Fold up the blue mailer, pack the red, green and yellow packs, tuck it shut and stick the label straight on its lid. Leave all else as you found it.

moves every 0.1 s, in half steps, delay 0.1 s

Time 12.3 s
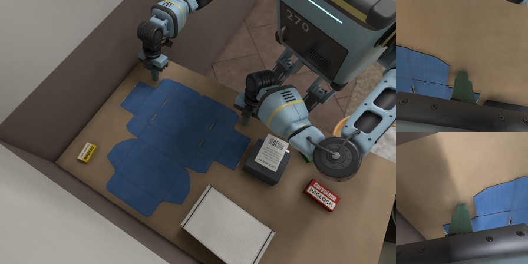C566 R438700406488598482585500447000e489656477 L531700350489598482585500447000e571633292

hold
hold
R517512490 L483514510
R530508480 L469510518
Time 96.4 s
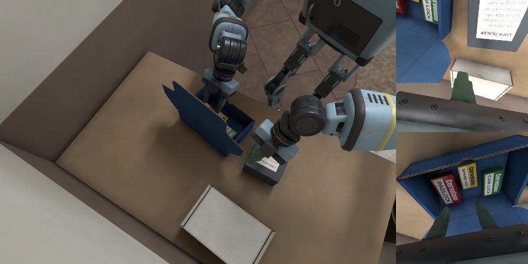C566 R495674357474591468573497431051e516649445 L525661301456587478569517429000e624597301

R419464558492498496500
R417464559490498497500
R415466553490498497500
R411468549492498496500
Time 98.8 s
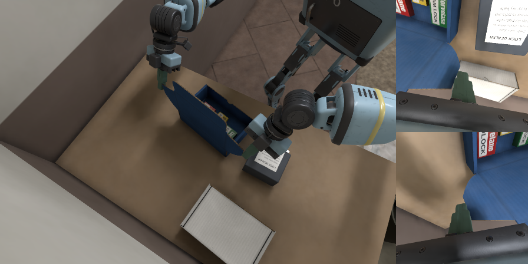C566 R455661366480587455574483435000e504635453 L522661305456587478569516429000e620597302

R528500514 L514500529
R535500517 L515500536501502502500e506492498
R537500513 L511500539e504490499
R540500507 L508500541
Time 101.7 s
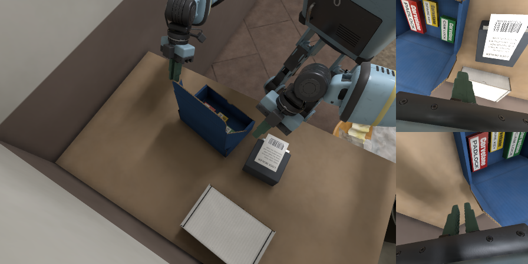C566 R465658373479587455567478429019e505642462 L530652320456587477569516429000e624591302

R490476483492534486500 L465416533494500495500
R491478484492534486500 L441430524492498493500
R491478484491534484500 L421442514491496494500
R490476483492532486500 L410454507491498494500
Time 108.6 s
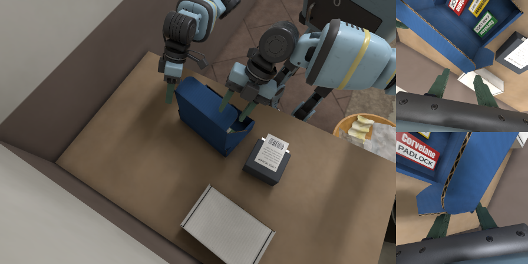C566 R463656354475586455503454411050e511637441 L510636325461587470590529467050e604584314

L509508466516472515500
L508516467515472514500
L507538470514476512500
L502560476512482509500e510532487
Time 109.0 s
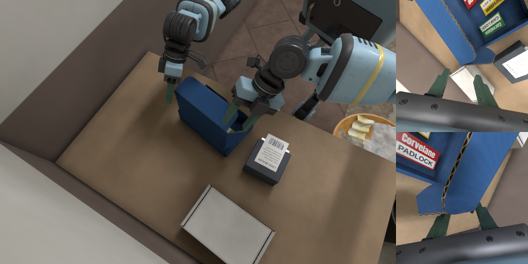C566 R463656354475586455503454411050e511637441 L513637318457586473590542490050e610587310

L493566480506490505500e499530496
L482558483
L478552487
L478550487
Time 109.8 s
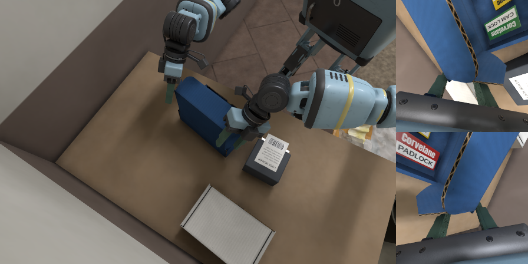C566 R463656354475586455503454411050e511637441 L508657312456586474589546500050e607598310

hold
hold
R513502508 L505500514
R525502514 L512502526
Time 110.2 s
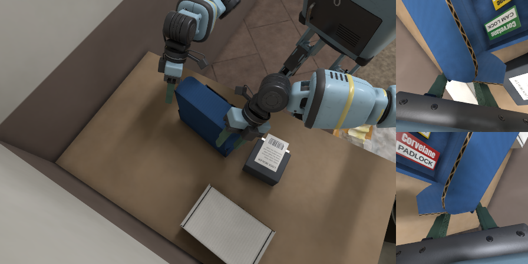C566 R463656354475586455503454411050e511637441 L508657312456586474589546500050e607598310

R531504515 L514502532
R531506512500498500500 L511504534499502498500
R533510508501494502500 L506508535498506497500
R536510505502492503500 L503510538496508498500
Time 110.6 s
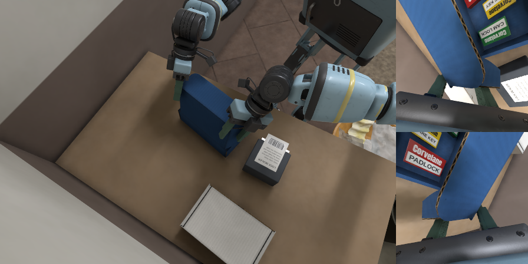C566 R470657357475586455504454411050e512642444 L511657319456586474589545499050e608597309

R539512509505486506500 L507512540495514496500
R539516516506482508500 L514516542491518494500
R540524523504480509500 L521524542490520493500
R538530527504480509500 L525530541490520493500
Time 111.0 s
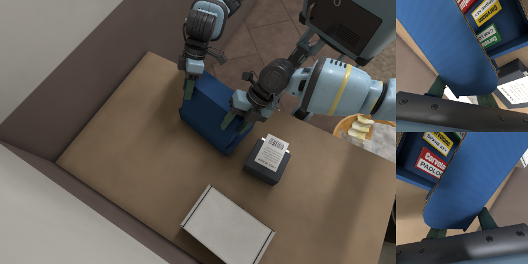C566 R477660359475586455516458411050e513646448 L513660327456586474590542487050e607597310

R534534529506482508500 L528534534491518494500
R530536527506484508500e501522542 L528538531492516496500
R524540529505486506500 L529542526495514496500
R518538527502490503500 L528540517495510496500e503508498
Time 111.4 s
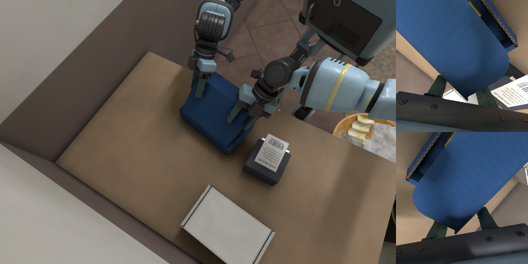C566 R484667366475586455530463412050e513652456 L519667334455585474588538473050e607599310

R508524517501496502500 L518526507498506497500
hold
hold
L500502500
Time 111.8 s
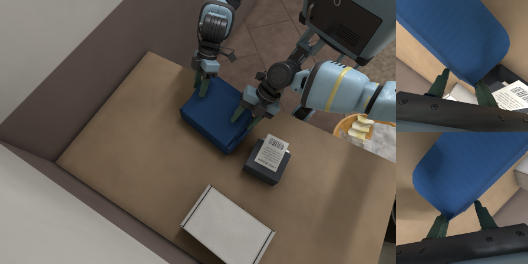C566 R486671369475586455534464413050e514655462 L522671336455586474588536469050e608600309

L501496502
L506468505499500498500
R500500500 L514440512499502498500
L517438530492510493500
L519458548485518486500
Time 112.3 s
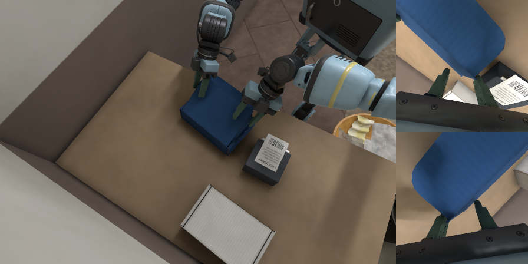C566 R486671368475586455533464413050e514655462 L523665337456586474588536468050e609596309

L517472562480524483500
L517484567478526484500
L518502564480526483500
L517520562480526483500
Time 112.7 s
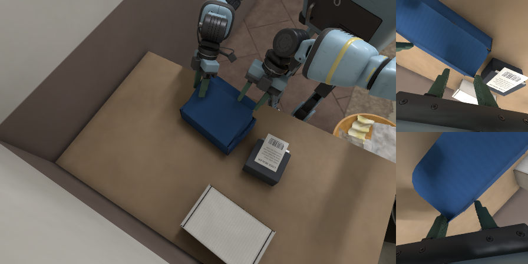C566 R486671369475586455533464413050e514655462 L528658349460586469584521450050e603589314

L514544559481526482500
L509560553484524485500
L500558527490514490500e465522533
L491548502496506495500
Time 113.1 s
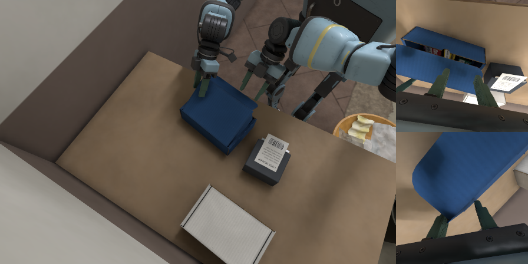C566 R486671369475586455533464413050e514655462 L531666361465587464575503433050e593591323

L484536485
L478530477
L473524470500500500500
L473516470
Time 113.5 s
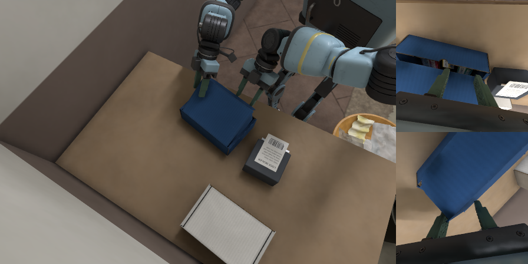C566 R486671369475586455533464413050e514655462 L528675360466587464573500431050e591595325

L483508480
hold
hold
hold
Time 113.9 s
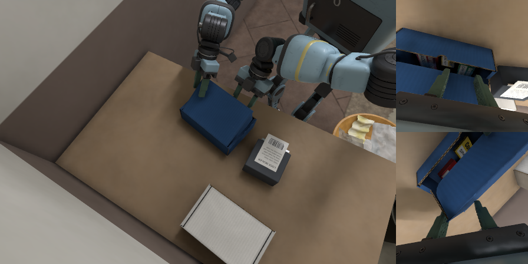C566 R486671369475586455533464413050e514655462 L524677356466587464573500431050e591597324

R506504508501494502500 L500510500
R512506516504488505500 L501520502
R514512515505488506500 L502522503
R510514507505488506500 L502516503
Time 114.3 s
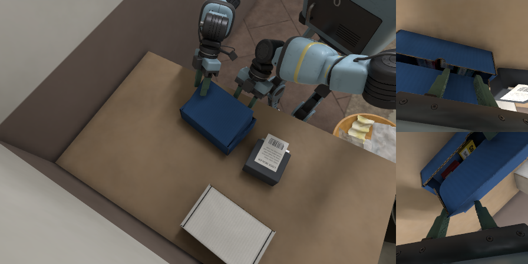C566 R487672371475586455539466414050e514656464 L524680356466587464573500431050e590598325

R505518504505486506500 L505510504
R505520504505486506500 L506504505
R504514502 L504502505
R503506500501496502500
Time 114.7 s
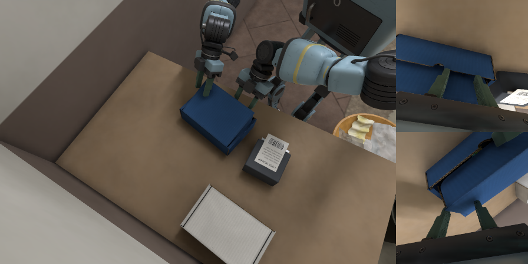C566 R489675371475586455548470417050e514656466 L526682357466587464573500431050e590599325

hold
hold
R499508498508490507500 L517482510500500500485
R498512497513482518500 L533464521501496504500
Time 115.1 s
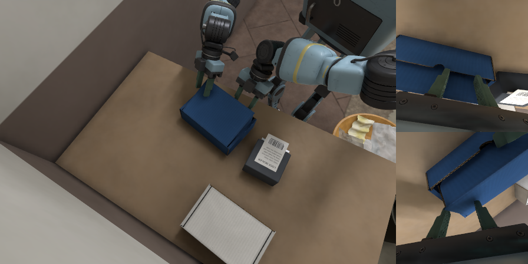C566 R489675371475586455550471418050e514657466 L526681358466587464573500431050e590599325

R498512497516478521500 L538466514504488512500
R499512498517476520500 L534480499506478518500
R498512497517476520500 L528492487507474522500
R496512498518478521500 L522498483507472522500
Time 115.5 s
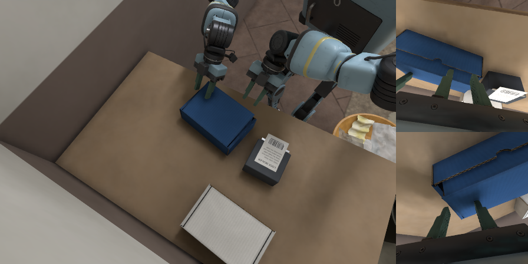C566 R489678371470587460566488426050e512654465 L534675359461584462579510440035e593596322

R493514500518478521500 L520502480508472521500
R492516503517480520500 L517502480507474522500
R491520504512488513500 L517502480507474522500
R495522504508496507500 L520504480508474524500
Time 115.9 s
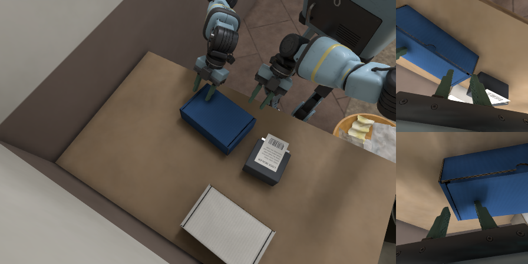C566 R488680371463586465577507436050e511652464 L538675355455579459587527458035e597600317

R497516502 L519502478508472524500
R500512503503500500500 L519504478507472522500
L517502480507472522500
L517502480507474522500
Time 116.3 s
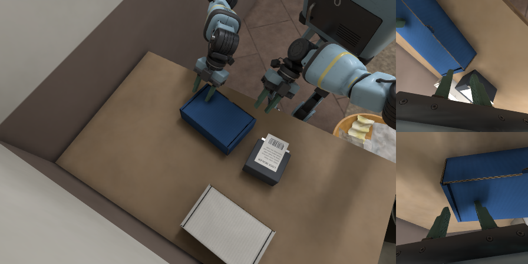C566 R487681371462586466578509438050e511652464 L542676351451574453587544478035e602605314

L519502478507474522500
L520502477507474522500e517518490
L520502477508472524500
L519502478507474522500
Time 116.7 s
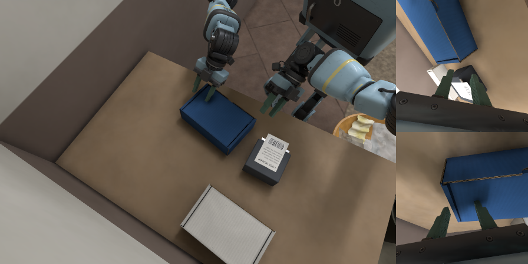C566 R487681371462586466578509438050e511652464 L546676346449568447580559498035e606609311

L520504480507474522500e508512494
L520502480507472522500e502498496
L519500478507472522500e499490498
L519500478508474524500e500490500
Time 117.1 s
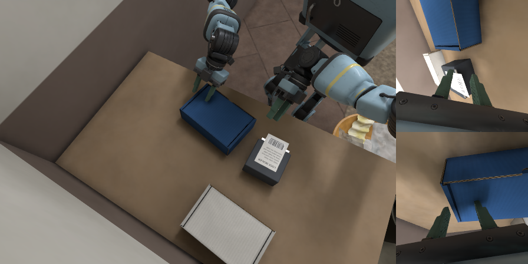C566 R487681371462586466578509438050e511652464 L551676342449562440568572517035e608612309

L520502480508474524500e500494500
L522502479507472522500e498496501
L522502479507472522500e497496502
L522504479507472522500e497494500
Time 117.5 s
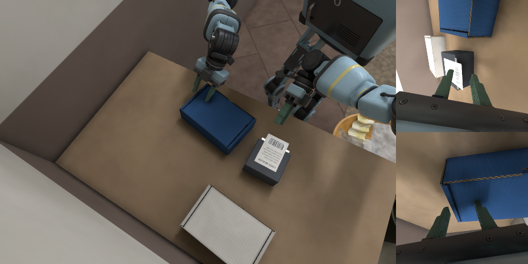C566 R487681371462586466578509438050e511652464 L556677337452557434549581533035e608610309

L520504480507474522500e497494500
L520502480507476522500e498498501
L510500487505484514500e498498501
L504500495
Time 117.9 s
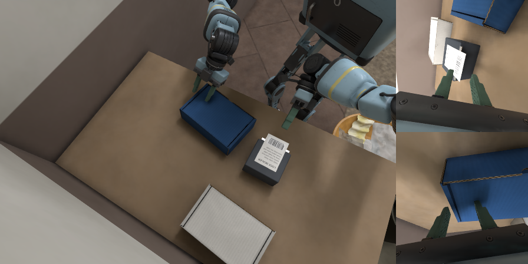C566 R487681371462586466578509438050e511652464 L560677333455553428528585545035e608610310

hold
hold
R497496502 L488512484
R497478502 L477522470500502500500
